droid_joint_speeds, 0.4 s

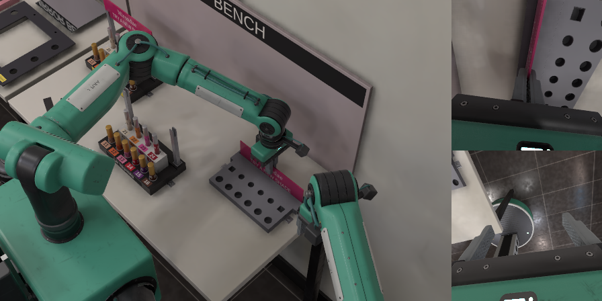R joints 109 62 -86 120 -71 103 -120, 460 -295 282, 0 0 -100, 0 -100 0, 110. L joints 94 19 -106 85 95 -76 -22, 632 49 59, 0 0 -100, -100 -7 0, 3. Torso joints 562. Camera -82 -697 1434, 38 50 -78, 78 -63 -3

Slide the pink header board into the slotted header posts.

[0.04, 0.00, -0.05, 0.01, 0.00, -0.02, 0.00, 0.00, 0.12, 0.03, -0.01, 0.05, 0.10, -0.04, 0.00, 1.00, 0.003]
